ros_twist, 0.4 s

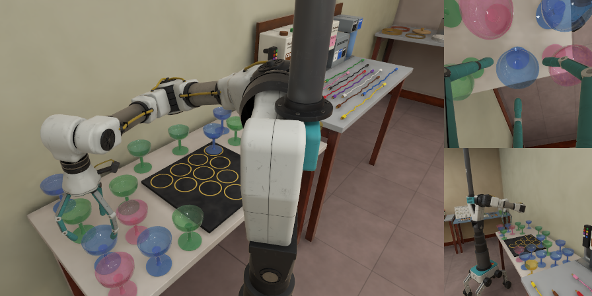R 466 -21 152, 0 0 -100, -27 96 0, 98, tips 0 -56 199, 48 28 199, -48 28 200. Base. Camera 20 450 771, 18 -82 -55, -98 -22 0

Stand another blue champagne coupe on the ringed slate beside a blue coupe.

twist: {linear: {x: 0.001, y: 0.000, z: -0.014}, angular: {x: 0.00, y: 0.00, z: 0.00}}
gripper: {position: 0.101}
thumb: {thumb_x: 0.000, thumb_y: -0.004, thumb_z: 0.000}
index: {index_x: 0.004, index_y: 0.002, index_z: 0.000}
middle: {middle_x: -0.004, middle_y: 0.002, middle_z: 0.000}
cmd_vel: {linear: {x: 0.000, y: 0.000}, angular: {z: 0.000}}
